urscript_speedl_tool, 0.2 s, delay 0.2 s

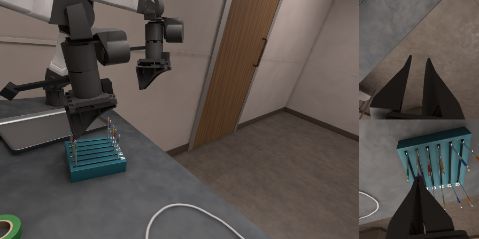R -186 269 407, 17 98 10, -52 0 85, 2. L -86 220 689, 17 97 -18, 26 14 96, 22. Camera 1231, 8 42 90, 98 -20 0

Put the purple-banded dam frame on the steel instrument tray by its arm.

speedl(in_tool([0.003, -0.004, -0.006, 0.01, -0.04, 0.00]), a=5) # right
rq_move(255) # right
speedl(in_tool([-0.003, -0.005, -0.003, 0.02, -0.02, 0.03]), a=5) # left
rq_move(180) # left
